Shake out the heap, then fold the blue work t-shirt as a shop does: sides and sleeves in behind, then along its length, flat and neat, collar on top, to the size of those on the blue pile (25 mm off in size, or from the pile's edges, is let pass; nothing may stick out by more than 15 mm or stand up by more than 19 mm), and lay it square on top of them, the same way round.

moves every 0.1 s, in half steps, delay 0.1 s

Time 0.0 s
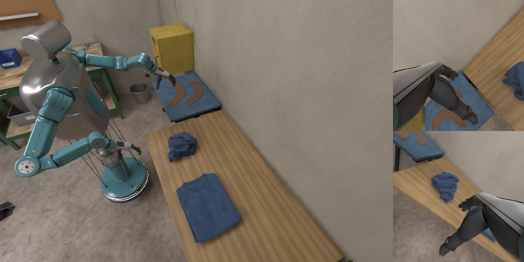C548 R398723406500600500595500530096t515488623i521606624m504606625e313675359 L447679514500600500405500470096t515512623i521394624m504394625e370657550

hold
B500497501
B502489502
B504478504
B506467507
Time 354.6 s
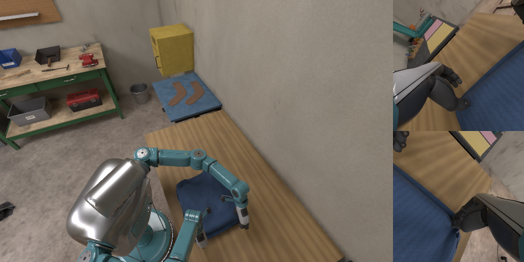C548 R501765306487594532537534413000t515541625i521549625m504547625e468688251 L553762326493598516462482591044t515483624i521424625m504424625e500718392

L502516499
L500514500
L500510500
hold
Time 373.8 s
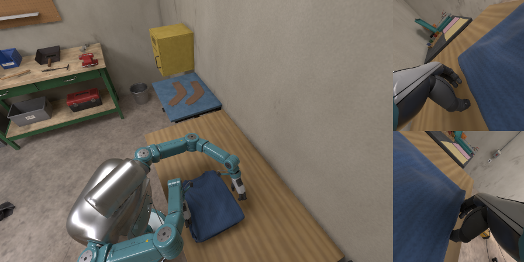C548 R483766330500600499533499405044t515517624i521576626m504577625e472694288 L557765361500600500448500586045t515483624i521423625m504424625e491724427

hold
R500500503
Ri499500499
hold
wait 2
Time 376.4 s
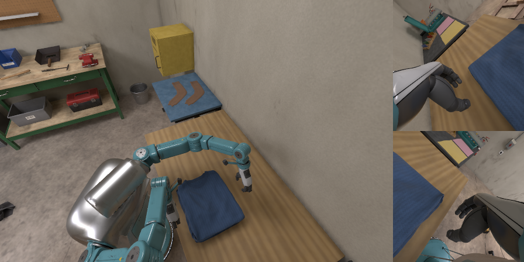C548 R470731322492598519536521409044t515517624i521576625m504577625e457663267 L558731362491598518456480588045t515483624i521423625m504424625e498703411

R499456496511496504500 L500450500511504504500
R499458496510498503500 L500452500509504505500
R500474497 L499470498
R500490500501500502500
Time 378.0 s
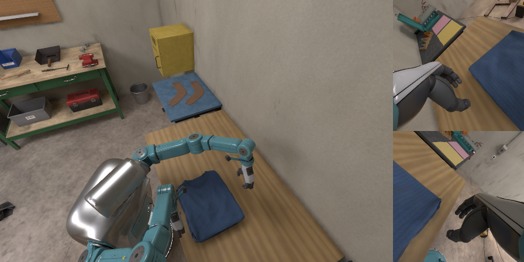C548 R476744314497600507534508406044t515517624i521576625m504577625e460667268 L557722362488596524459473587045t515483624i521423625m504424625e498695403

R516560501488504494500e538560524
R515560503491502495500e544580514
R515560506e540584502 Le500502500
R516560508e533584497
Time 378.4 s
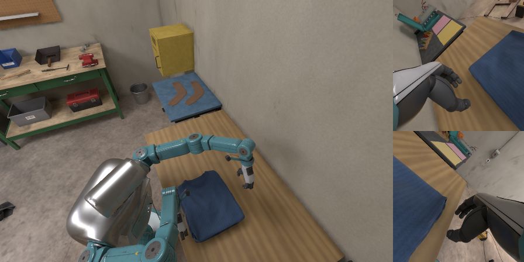C548 R479757314500600500533500405044t515517624i521576625m504577625e468679273 L557722362488596524459473587045t515483624i521423625m504424625e498695403

R516556508e526582498
R511536504e514552499
Re504518499
hold
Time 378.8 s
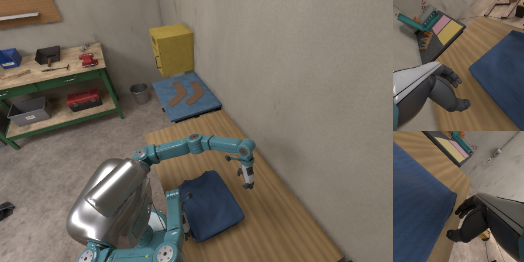C548 R482767315500600500533500405044t515517624i521576625m504577625e473695273 L557722362488596524459473587045t515483624i521423625m504424625e498696403

hold
hold
R504500502e502508499
R508500504e503516498
R508502504e503516498
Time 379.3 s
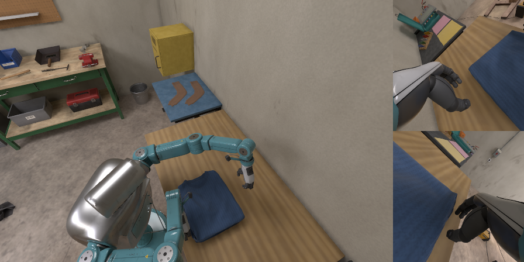C548 R483766315500600500533500405044t515517624i521576625m504577625e474697272 L557722362488596524459473587045t515483624i521423625m504424625e498696403

R508500504e503516498
R508500504e503518498
R510500503e503520498
R510500503e503520498
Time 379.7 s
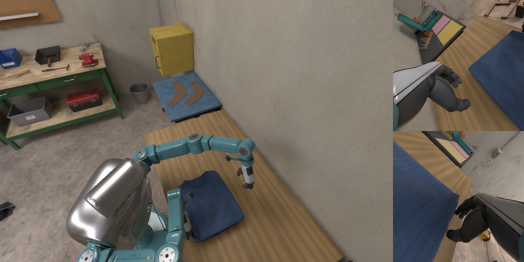C548 R484766316500600500533500405044t515517624i521576625m504577625e474699272 L557722362488596524459473587045t515483624i521423625m504424625e498696403

R508500504e503516500
R508500504e501510502
R509500505
R509500505
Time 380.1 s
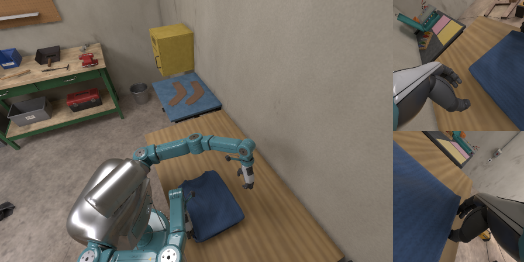C548 R486766317500600500533500405044t515517624i521576625m504577625e475703272 L557722362488596524459473587045t515483624i521423625m504424625e498695403

R508500504
R510498503
R510498503
hold
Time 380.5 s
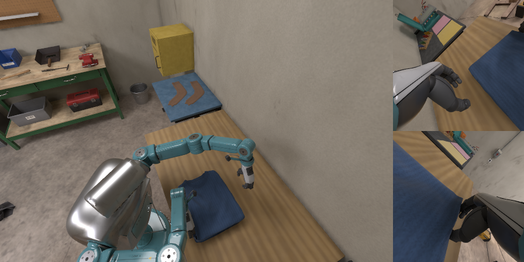C548 R488766318500600500533500405044t515517624i521576625m504577625e475703273 L557722362488596524459473587045t515483624i521423625m504424625e498696403

R501500502
hold
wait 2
R488500494
R477500490
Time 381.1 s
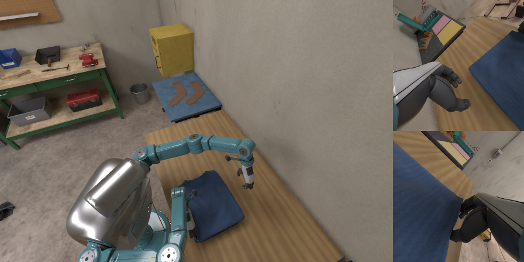C548 R489766318500600500533500405044t515517624i521576625m504577625e475703273 L557722362488596524459473587045t515483624i521423625m504424625e498696403

R474500490
R477498490
R484498492
R489498496
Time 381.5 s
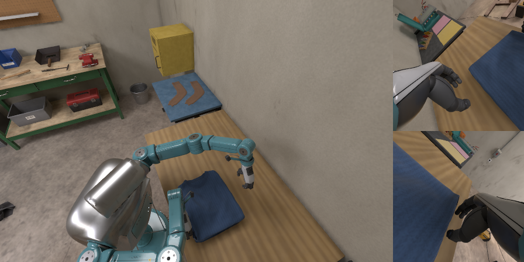C548 R484766316500600500533500405044t515517624i521576625m504577625e475703271 L557722362488596524459473587045t515483624i521423625m504424625e498696403

R492494499
R493488498
R494484499
R496480501
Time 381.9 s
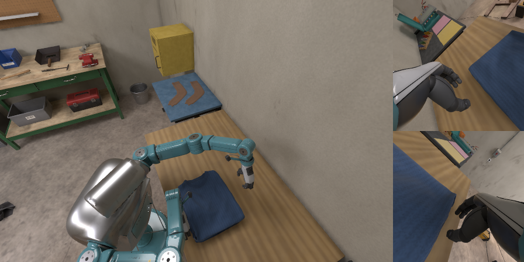C548 R482764315500600500533500405044t515517624i521576625m504577625e474701270 L557722362488596524459473587045t515483624i521423625m504424625e498696403

R496476501
R497472502e496472501
R497468502e494466502
R498468504e494470502
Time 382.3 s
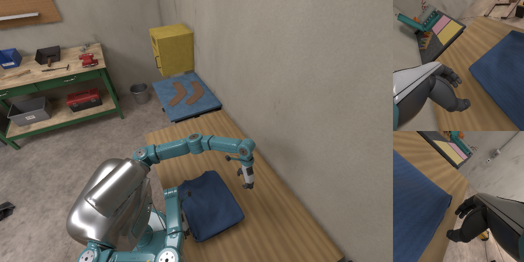C548 R481759316501600500533500405044t515517624i521576625m504577625e474696270 L557722362488596524459473587045t515483624i521423625m504424625e498696403

R500478503
hold
hold
hold
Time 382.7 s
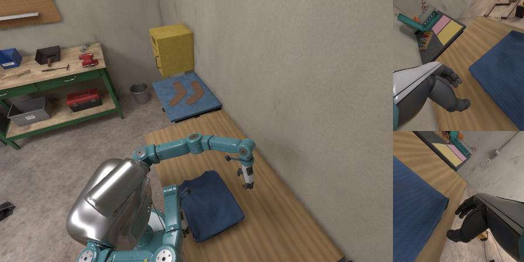C548 R481755316500600500533500405044t515517624i521576625m504577625e473694271 L557722362488596524459473587045t515483624i521423625m504424625e498696403

R516500518500496500500
R534500537500492500500
R543500545500490500500
R541498539500490500500
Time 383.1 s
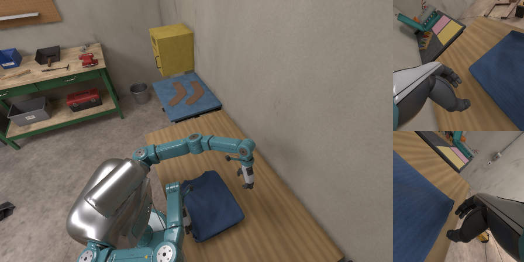C548 R485755321500600500536500407044t515517624i521576625m504577625e473695274 L557722362488596524459473587045t515483624i521423625m504424625e498696403

R525498523
R510500510
hold
hold
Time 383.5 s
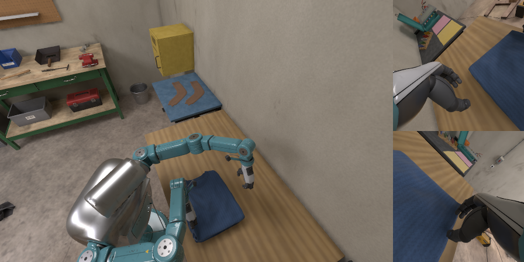C548 R490755325500600500539500408044t515517624i521576625m504577625e473695279 L557722362488596524459473587045t515483624i521423625m504424625e498696403

hold
R499508498
R500518500
R500524500
R500524500
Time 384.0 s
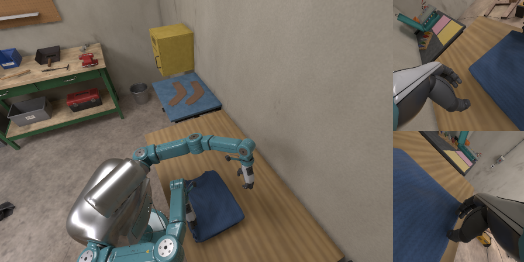C548 R490758325500600500539500408044t515517624i521576625m504577625e474697279 L557722362488596524459473587045t515483624i521423625m504424625e498696403

R500524500
R500522500
R500522500
R500522500e503518500
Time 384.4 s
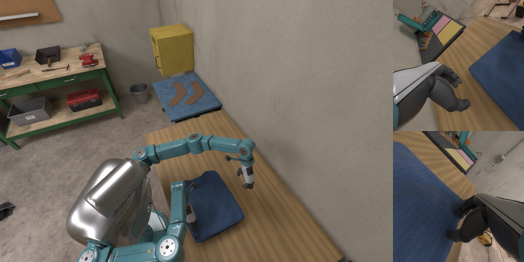C548 R490762325500600500539500408044t515517624i521576625m504577625e474699279 L557722362488596524459473587045t515483624i521423625m504424625e498696403

R500514500e503518500
hold
R500502500
hold
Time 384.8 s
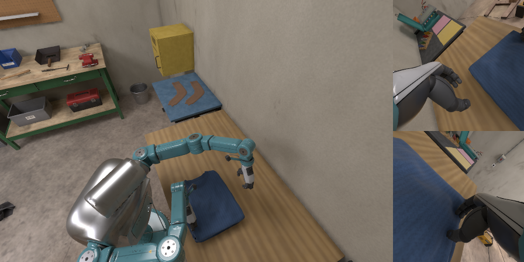C548 R490765325500600500539500408044t515517624i521576625m504577625e474702279 L557722362488596524459473587045t515483624i521423625m504424625e498696403

hold
R500482500
R500464500i500500501
R500454500
R500456500
